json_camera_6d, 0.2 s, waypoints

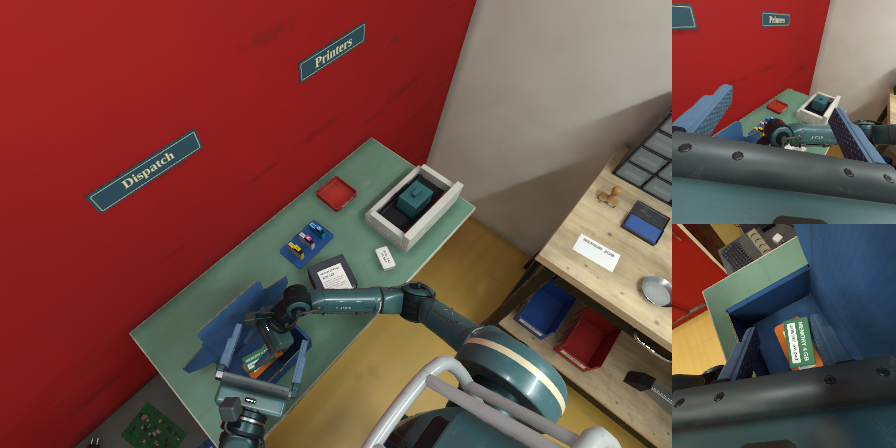R -210 327 988, -57 70 42, -52 -71 48, 58. L -117 207 685, 20 -80 57, 97 25 1, 110. Base. Camera 1141, 0 -52 -85
{"right": {"position": [-0.210, 0.327, 0.988], "rotation": [-0.641, -0.056, -0.766, -0.515, -0.708, 0.483], "gripper": 0.058}, "left": {"position": [-0.117, 0.207, 0.685], "rotation": [0.151, -0.551, -0.820, 0.969, 0.248, 0.012], "gripper": 0.110}, "base": [0.000, 0.000, 0.000]}

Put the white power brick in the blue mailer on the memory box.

{"right": {"position": [-0.193, 0.320, 0.981], "rotation": [-0.540, -0.185, -0.821, -0.531, -0.683, 0.503], "gripper": 0.058}, "left": {"position": [-0.117, 0.206, 0.685], "rotation": [0.152, -0.551, -0.820, 0.969, 0.248, 0.012], "gripper": 0.110}, "base": [0.000, 0.000, 0.000]}
